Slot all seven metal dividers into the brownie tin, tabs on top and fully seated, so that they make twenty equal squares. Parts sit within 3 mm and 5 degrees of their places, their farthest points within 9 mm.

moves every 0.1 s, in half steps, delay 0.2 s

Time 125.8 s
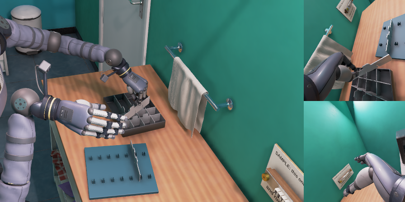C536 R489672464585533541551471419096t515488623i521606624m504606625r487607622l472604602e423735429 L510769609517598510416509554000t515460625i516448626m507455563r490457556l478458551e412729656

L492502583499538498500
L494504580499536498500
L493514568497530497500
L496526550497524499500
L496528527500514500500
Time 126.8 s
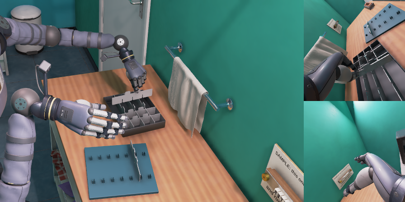C536 R489672464585534541551471419096t515488623i521606624m504606625r487607622l472604602e423735429 L508775638522598499448513585000t515460625i517448626m507455563r490457556l478458551e409726660

hold
L497514499501502497500
L496526499501502496500
L496530499501502496500
L498524501
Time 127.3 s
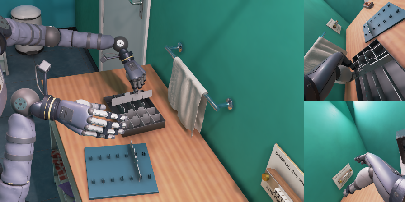C536 R489672464585533541551471419096t515488623i521606624m504606625r487607622l472604602e423735429 L507778638523597499449513585000t515460625i517448626m507455563r490457556l478458551e409727660

L497518499
L497514499
L497508499
L497504499
hold
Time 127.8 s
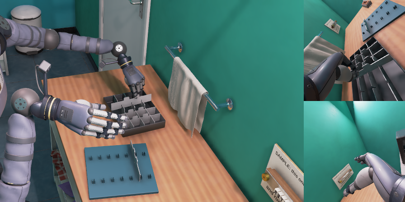C536 R489672464585534541551471419096t515488623i521606624m504606625r487607622l472604602e423735429 L507783638524597499450513586000t515460625i517448626m507455563r490457556l478458551e408729658

hold
hold
L501504502499500503500
L503508501
L504514499498500505500
L504520501496500508500
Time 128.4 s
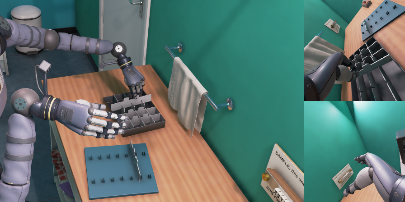C536 R489672464585533541551471419096t515488623i521606624m504606625r487607622l472604602e423735429 L507784638524597499450513585000t515460625i517448626m507455563r490457556l478458551e408730658

L503524501
L503526501499500504500
L501522502499500503500
L500518500
L500512500
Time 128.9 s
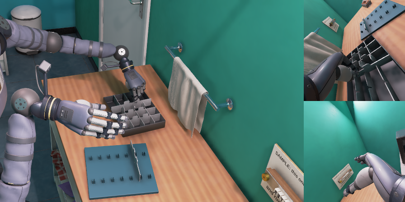C536 R490673464585534541551471419096t515488623i521606624m504606625r487607622l472604602e423735429 L507789638519598497449513585000t515460625i517448626m507455563r490457556l478458551e412731655

hold
L500502500
L500502500
hold
hold
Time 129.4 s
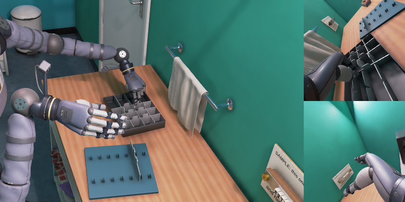C536 R489672464585533541551471419096t515488623i521606624m504606625r487607622l472604602e423735429 L508792638519598496449513585000t515460624i517448626m507455563r490457556l478458551e413732653

Lt502493498i501505498
Lt500501500i500501500
Lt500502500i500499500
Lt500503500i500498500
Lt500503500i499496500
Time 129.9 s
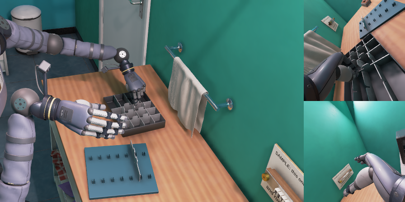C536 R489672464585533541551471419096t515488623i521606624m504606625r487607622l472604602e423735429 L508792638519598496449513585000t515461625i517447626m507455563r490457556l478458551e413732653

Lt500506500i499492500m500500502r500501502l500501501
Lt500504500i499494500m500503504r500504504l501502505
Lm500501507r500501505l500501503
Lm500500504r500501503l501501505
Lm500500503r500500502l501501504
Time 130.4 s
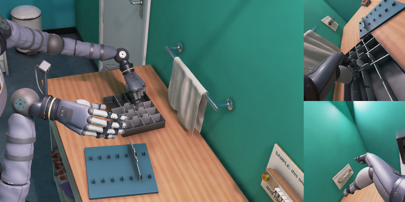C536 R489672464585534541551471419096t515488623i521606624m504606625r487607622l472604602e423735429 L507792638519598496449513585003t515467625i516440626m507457566r490460559l478460554e413732653

L500486500m500500502r500500502
L500464500r500500502l500500502
L499446492500496500500m500500502r500500502e489476525
L499440473500488500500m499500502r500500502l500500501
L500452451501478502500m499500502r500500502
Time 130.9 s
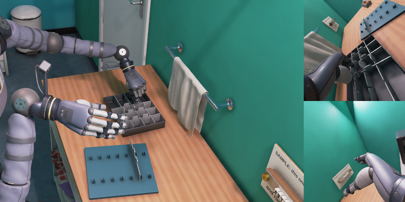C536 R490672464585534541551471419096t515488623i521606624m504606625r487607622l472604602e423735429 L508787638519598496449513585004t515467625i516439626m507457571r490459563l479461559e412731655

L500476432503468501500m500500502r500500502
L500494420502462499500
L500500413500460500500m500499502
L502498413500460500500m500499501
L502500413499460498500
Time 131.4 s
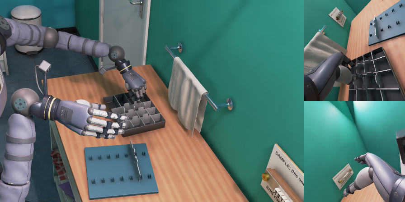C536 R489672464585533541551471419096t515488623i521606624m504606625r487607622l472604602e423735429 L508780622519598503429511570004t515467625i516439626m506457573r490460566l478461559e407728660

L503500415499460498500
L503500415500460500500
L503498416502460499500
L503500416502458499500
L503500416502458499500
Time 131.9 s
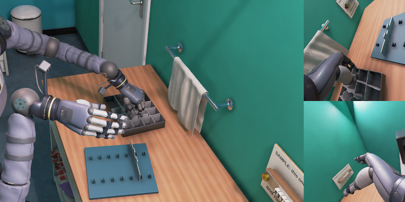C536 R489672464585534541551471419096t515488623i521606624m504606625r487607622l472604602e423735429 L508779599517598509409512540004t515467625i516439626m506456574r490459566l478461559e411736652

L503498416502460499500
L501500417502460499500
L503500416502460499500
L503500415502460499500
L503498415502460499500
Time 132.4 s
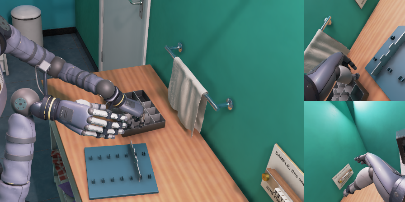C536 R489672464585534541551471419096t515488623i521606624m504606625r487607622l472604602e423735429 L508780577512598516401512504004t515467625i516439626m506456574r490459566l478461559e421747630

L503502421502464499500e534498400
L501508430502468499500e527492411
L501512447502476499500
L500518470502486499500
L501516489
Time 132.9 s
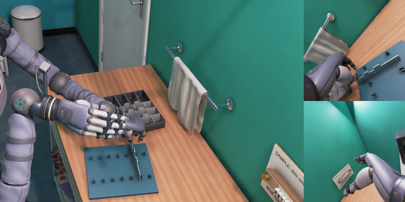C536 R489672464585534541551471419096t515488623i521606624m504606625r487607622l472604602e423735429 L509780557507598520405512472004t515467625i516439626m506456574r490459566l478461559e429749603

L499512498500498500500
hold
hold
hold
L500512500
L498526501
